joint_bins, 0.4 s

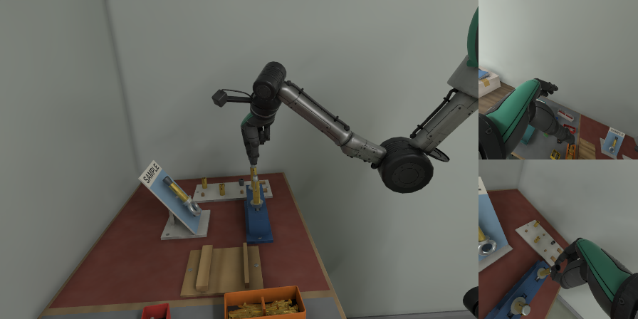R joints 27 15 10 105 -27 -111 51, 465 -444 157, 0 -1 -100, 18 -98 1, 4, tips 15 34 124, 15 62 125, 7 45 63, -10 42 56, -22 41 51. L joints 100 52 -38 131 71 -102 117, 393 118 569, 49 -63 -60, -82 -56 -8, 96, tips 15 12 123, 21 -106 124, 4 -106 125, -13 -107 122, -28 -104 102. Torso joints 308. Base. Camera 532 255 398, -4 -94 -33, -100 7 -7

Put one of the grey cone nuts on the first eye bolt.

128 128 128 128 128 127 128 25 127 116 130 127 141 131 128 128 130 128 127 130 127 128 129 128 128 128 128 128 128 128 255 128 128 128 128 128 128 128 128 128 128 128 128 128 128 128 128 128 128 128
